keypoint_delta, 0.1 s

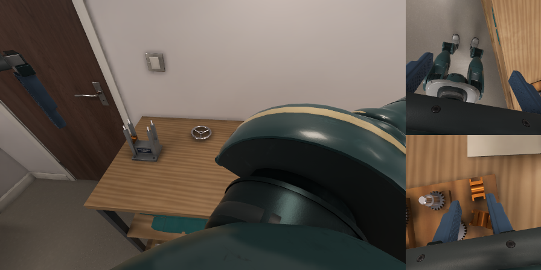R 569 491 388, 49 87 6, 12 0 -99, 37. L -242 126 130, 0 100 0, 58 0 81, 110. Base. Head -54 41. Camera 571, 0 66 75, 100 0 0

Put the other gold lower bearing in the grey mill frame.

R517515500503498496500498496 L500500500 B500500500
